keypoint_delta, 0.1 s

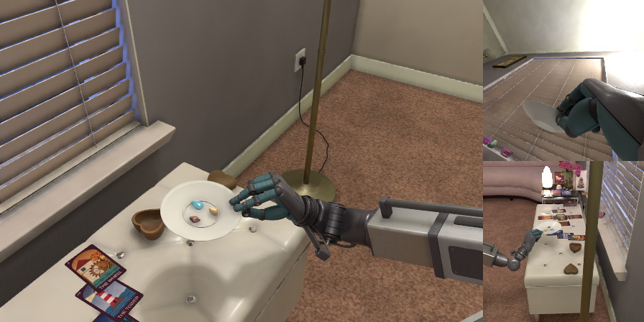R -9 548 557, -98 4 -19, -4 -100 -1, 0, tips 15 39 121, 24 50 120, 7 50 124, -8 28 69, -16 29 62. Camera 700, 0 62 78, 100 1 0

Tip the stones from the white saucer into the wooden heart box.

R482490536500498501500498501t506536477i495486494m497479486r499500497l501500502
